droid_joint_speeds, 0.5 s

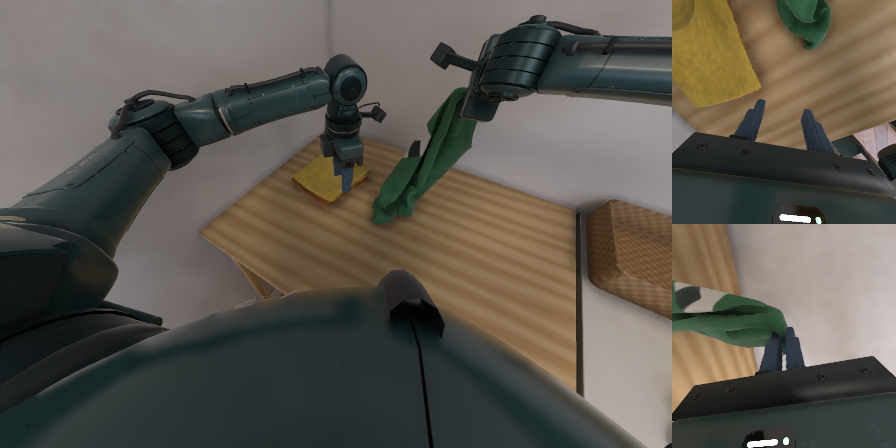R joints 109 31 -106 100 43 -69 -2, 635 -129 1083, 88 -8 -48, 47 -5 88, 7. L joints 81 27 -78 87 82 -97 1, 503 105 918, -1 0 -100, -85 -53 1, 51. Torso joints 357. Base. Head 14 53. Camera 101 18 1277, 59 15 -79, 25 -97 0

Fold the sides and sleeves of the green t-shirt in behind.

[-0.04, 0.15, -0.02, -0.02, -0.06, 0.14, -0.08, 0.94, 0.00, 0.00, 0.00, 0.00, 0.00, 0.00, 0.00, 0.53, 0.000, 0.000, 0.000, 0.000, 0.00, 0.00]
